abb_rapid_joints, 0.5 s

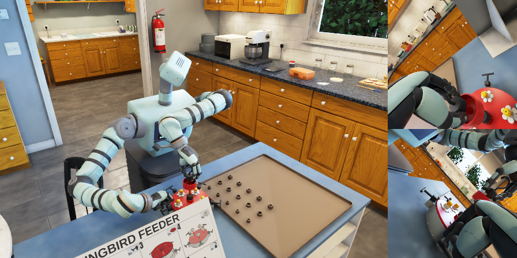R joints 43 61 -14 94 -86 99 83, 485 -231 41, -4 42 -91, -8 90 42, 0, tips 18 37 68, 15 40 104, 5 37 63. L joints 132 13 -85 74 121 -115 146, 504 -140 155, 0 0 -100, -94 -35 0, 22, tips 13 -20 104, 20 -55 105, 5 -55 105. Torso joints 156. Base. Camera 1172 -576 752, -74 50 -45, 57 82 -1
T_ROB_R: MoveAbsJ [42.6,61.0,-13.9,94.2,-86.5,98.6,82.6], vmax, fine, tool0;
T_ROB_R: g_MoveTo 0.0;
T_ROB_R: Set_thumb [17.6,37.2,67.6];
T_ROB_R: Set_index [14.5,39.7,104.4];
T_ROB_R: Set_middle [4.9,36.6,62.9];
T_ROB_L: MoveAbsJ [131.9,13.1,-85.4,74.5,121.1,-115.1,146.0], vmax, fine, tool0;
T_ROB_L: g_MoveTo 22.1;
T_ROB_L: Set_thumb [12.6,-20.1,104.3];
T_ROB_L: Set_index [19.8,-55.0,105.4];
T_ROB_L: Set_middle [4.9,-54.6,105.5];
Set_torso [156.1];
Set_base [0.0,0.0,0.0];

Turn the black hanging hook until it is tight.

T_ROB_R: Set_thumb [18.2,37.2,67.2];
T_ROB_R: Set_index [13.9,40.2,104.3];
T_ROB_R: Set_middle [4.9,36.6,62.8];
T_ROB_L: MoveAbsJ [131.7,13.5,-85.2,74.9,120.6,-114.8,145.3], vmax, fine, tool0;
T_ROB_L: g_MoveTo 4.5;
T_ROB_L: Set_thumb [13.5,-28.7,102.9];
T_ROB_L: Set_index [19.0,-49.3,104.1];
T_ROB_L: Set_middle [5.0,-48.6,103.4];
Set_base [0.1,0.0,0.0];
